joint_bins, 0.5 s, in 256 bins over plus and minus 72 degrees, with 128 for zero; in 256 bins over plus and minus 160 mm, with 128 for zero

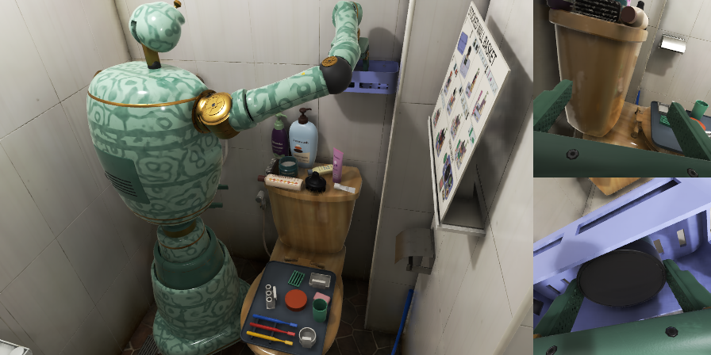R joints 129 58 -105 82 130 -103 52, 569 -400 736, 34 1 -94, -7 100 -1, 87. L joints -13 4 -15 66 142 -70 55, 256 13 237, 46 -89 0, -89 -46 -1, 106. Torso joints 324. Base. Camera -608 -885 1228, 64 49 -60, 56 -83 -7

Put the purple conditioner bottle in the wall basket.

130 128 128 127 131 124 129 236 128 128 128 128 128 128 128 245 128 128 128 128
